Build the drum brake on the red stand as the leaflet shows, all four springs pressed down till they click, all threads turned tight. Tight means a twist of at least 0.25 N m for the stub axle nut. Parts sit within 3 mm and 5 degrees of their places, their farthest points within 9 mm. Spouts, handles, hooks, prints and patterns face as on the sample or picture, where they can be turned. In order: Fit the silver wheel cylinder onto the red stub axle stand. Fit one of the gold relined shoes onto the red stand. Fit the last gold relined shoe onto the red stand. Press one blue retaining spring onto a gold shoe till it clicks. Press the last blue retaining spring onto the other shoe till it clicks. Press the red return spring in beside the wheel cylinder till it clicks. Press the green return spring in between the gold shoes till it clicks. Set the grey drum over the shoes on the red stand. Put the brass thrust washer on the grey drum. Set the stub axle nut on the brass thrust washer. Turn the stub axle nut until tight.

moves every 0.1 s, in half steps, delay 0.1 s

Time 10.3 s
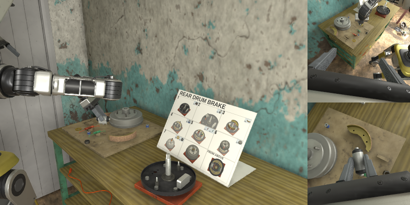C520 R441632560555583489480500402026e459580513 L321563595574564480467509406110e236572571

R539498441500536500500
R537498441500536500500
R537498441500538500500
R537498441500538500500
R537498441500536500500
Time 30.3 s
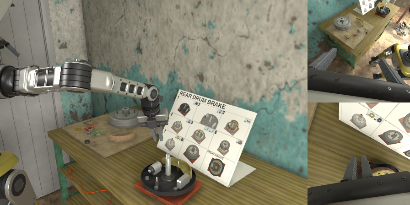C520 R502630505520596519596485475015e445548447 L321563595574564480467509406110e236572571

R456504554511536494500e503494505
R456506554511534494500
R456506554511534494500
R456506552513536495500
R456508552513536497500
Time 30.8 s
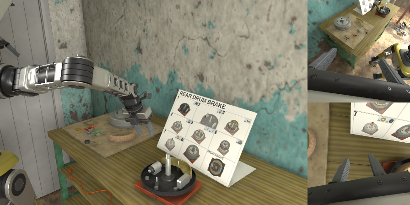C520 R489632520532592521582485445049e448548450 L321563595574564480467509406110e236572571

R456508552511536496500
R456508554511536494500
R456508552511536494500
R456508552511536494500
R456510552511536494500
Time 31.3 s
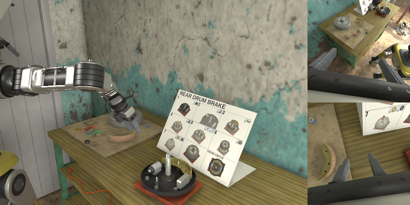C520 R477634534543588519558489420049e456555460 L321563595574564480467509406110e236572571

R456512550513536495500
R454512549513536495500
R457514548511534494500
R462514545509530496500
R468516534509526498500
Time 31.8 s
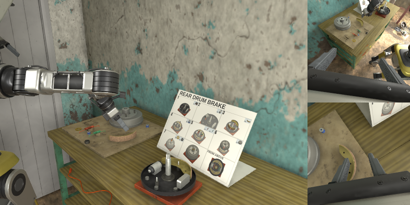C520 R464637548553584513529496404049e462566481 L321563595574564480468509406110e236572571

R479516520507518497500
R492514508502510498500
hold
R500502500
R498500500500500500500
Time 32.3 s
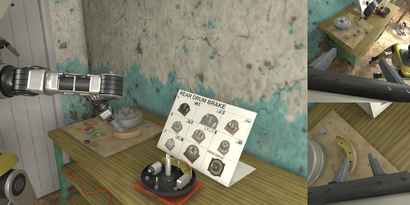C520 R461640552555583510518500402049e463569487 L321563595574564480467509406110e236572571

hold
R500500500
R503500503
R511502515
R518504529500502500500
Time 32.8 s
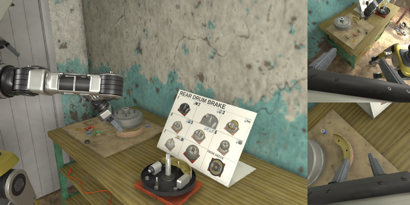C520 R461640552555583509517500402049e463570488 L321563595574564480467509406110e236572571

R528506541500504500500
R531508546500504500500
R523508536
R514508521502502500500
hold
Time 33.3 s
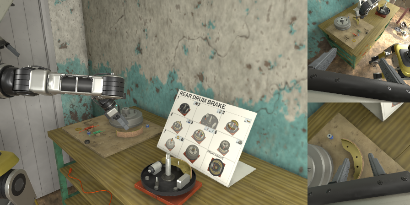C520 R468642562555583508515499401049e463573495 L321563595574564480467509406110e236572571

hold
R500502500
R502514500
R502528500
R500538500
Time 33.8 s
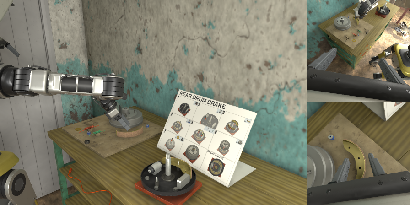C520 R468645563555583508514500401049e463574496 L321563595574564480467509406110e236572571

R500538500
R500528500
R500520498
hold
R500504502
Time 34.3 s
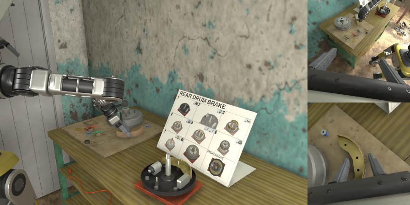C520 R468653563555583508514500401049e462576498 L321563595574564480467509406110e236572571

hold
R500500500500500500460
R500500498500500500460
R500500498500500500460
R500500500500500500490
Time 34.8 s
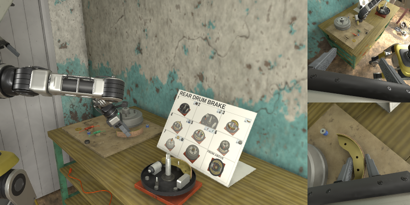C520 R468653563555583508514500401031e462576498 L321563595574564480467509406110e236572571

R500494500498500500490
R500482500498500500490
R500468502
R500456500
R500456500
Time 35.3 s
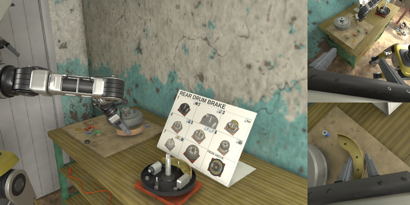C520 R468648563555583508514499401031e463574496 L321563595574564480467509406110e236572571

R500466500
R500480500
R500490500
hold
hold
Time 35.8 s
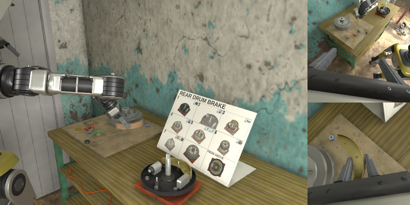C520 R468642563555583508514500401031e463573495 L321563595574564480467509406110e236572571

R505488487500504498500
R509476469500508498500
R517466440502514500500
R525460415500520500500
R530460402500522500500
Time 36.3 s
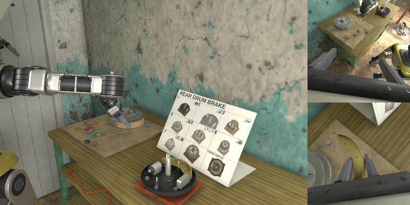C520 R471636553556583504506500400031e463567484 L321563595574564480467509406110e236572571

R528462402500522500500e485464411
R528464402500522500500e475470409
R528464402500522500500e468472411
R528466400498522500500
R528468400498522500500
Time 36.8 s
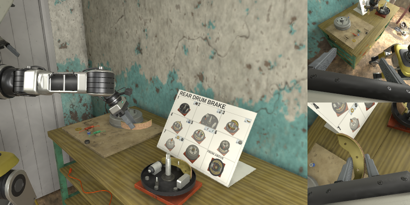C520 R479626526555583492486501401031e456558460 L322563595574564480467509406110e236572571

R530470400498522500500
R530470400500522500500
R528472398500522500500
R528474398500520500500e439482440
R528476398498520498500e442488448
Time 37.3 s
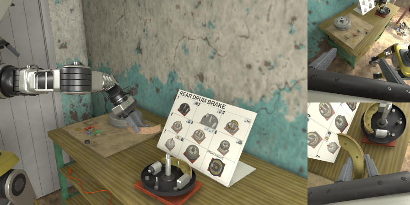C520 R487618498552583481466500406031e441551440 L321563595574564480467509406110e236572571

R528480398498522498500e444488455
R528486398500522500500e449490462
R529492396500522500500
R529502396500522500500
R528516400500522500500
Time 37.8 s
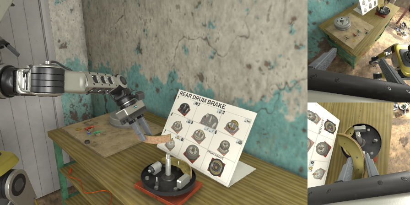C520 R496615470547583471447500415031e427548430 L321563595574564480467509406110e236572571

R525540413498522498500
R519564432498520498500e507528497
R509574459500518500500e520538504
R502572482500516500500
R499552496498512500500
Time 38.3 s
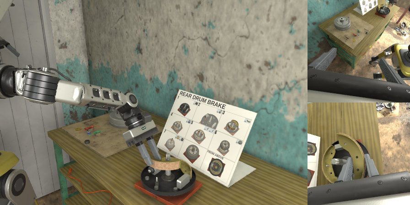C520 R501630451541583462432500427031e429555430 L322563595574564480467509406110e236572571

R500530502500506500500
R500512502
R498504500500502500500
hold
hold
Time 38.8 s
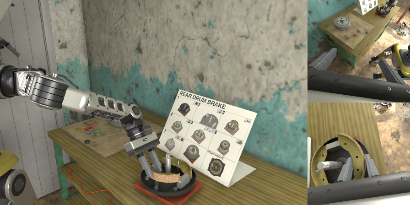C520 R501636451539583460428500430031e431557431 L321563595574564480467509406110e236572571

R500504500
R500510500500498500500
R500512500
R500514500
R500514500
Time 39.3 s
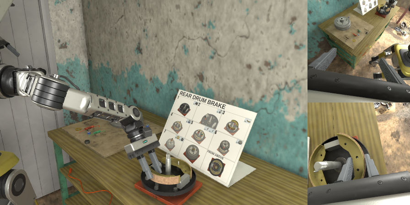C520 R501638451539583460429500430031e432558431 L321563595574564480467509406110e236572571

R500512500
R500512500
R500514500
R500514500
R500512500
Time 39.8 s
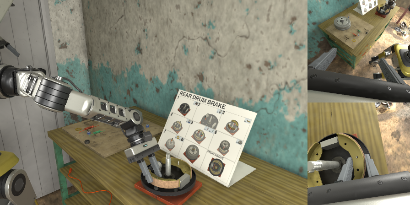C520 R501642451539583460429500430031e433559432 L321563595574564480467509406110e236572571

R500506500
hold
R500502500498500500500
hold
hold
R500500500500500500500
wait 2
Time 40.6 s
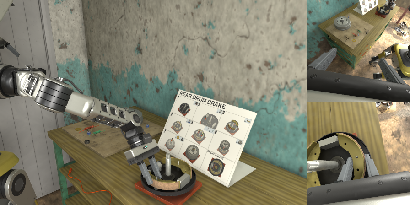C520 R501643451539583460429500430031e433559432 L321563595574564480467509406110e236572571

hold
R500500500500500500511
hold
hold
R500486500
R500470500
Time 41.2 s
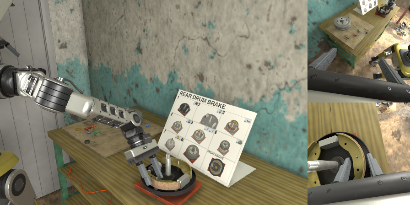C520 R501643451539583460429500430042e433559432 L321563595574564480467509406110e236572571

R500442508498490500500
R500416520498480498500
R499412543500474498500
R500424566500472498500e488476497
R499448588500470498500e508490508
